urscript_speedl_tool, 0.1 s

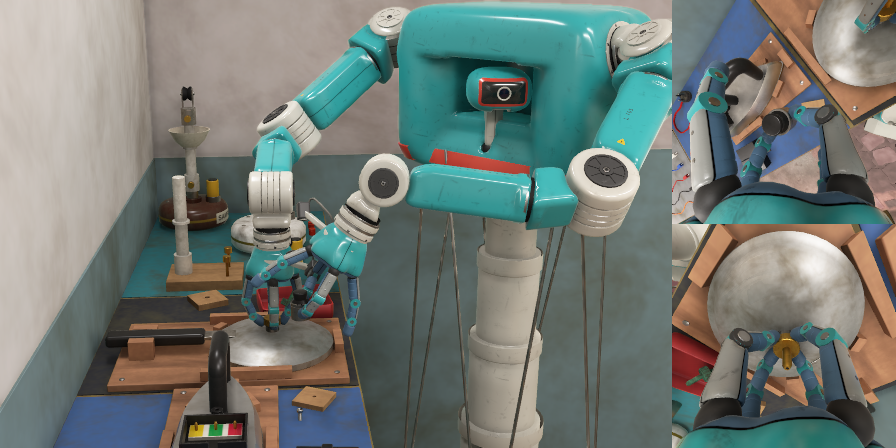R -104 554 1313, -1 100 0, -99 -1 -11, 20, tips 0 -15 122, 19 0 122, 0 19 123, -15 0 122. L -47 461 1139, -53 85 -4, -10 -2 100, 21, tips 0 16 123, 75 0 122, 0 -19 122, -75 0 122. Base. Camera 617, 0 29 96, 100 0 0

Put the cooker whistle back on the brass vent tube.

speedl(in_tool([0.004, -0.003, 0.000, 0.01, -0.01, 2.09]), a=5) # right
rq_move(243) # right
set_thumb([0.000, 0.000, 0.000]) # right
set_index([0.000, 0.000, 0.000]) # right
set_middle([0.005, 0.000, 0.010]) # right
set_ring([0.000, 0.000, 0.000]) # right
speedl(in_tool([0.000, 0.000, 0.000, 0.00, 0.00, 0.00]), a=5) # left
rq_move(241) # left
set_thumb([0.000, 0.000, 0.000]) # left
set_index([0.000, 0.000, 0.000]) # left
set_middle([0.000, 0.000, 0.000]) # left
set_ring([0.000, 0.000, 0.000]) # left
set_base([0.000, 0.000, 0.00])
